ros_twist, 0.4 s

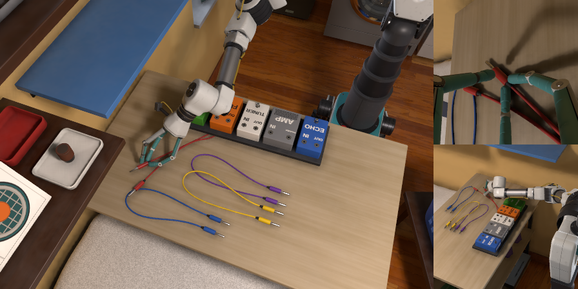R 750 -653 796, 57 -44 -70, -55 43 -72, 18, tips 0 -25 200, 9 5 200, -10 5 200. Base. Camera 1217 -200 1842, -49 -22 -84, -37 93 -2

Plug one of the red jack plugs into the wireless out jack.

twist: {linear: {x: 0.001, y: -0.002, z: -0.002}, angular: {x: 0.00, y: 0.00, z: 0.00}}
gripper: {position: 0.019}
thumb: {thumb_x: 0.000, thumb_y: 0.000, thumb_z: 0.000}
index: {index_x: 0.002, index_y: 0.002, index_z: -0.003}
middle: {middle_x: 0.003, middle_y: 0.002, middle_z: -0.003}
cmd_vel: {linear: {x: 0.000, y: 0.000}, angular: {z: 0.000}}
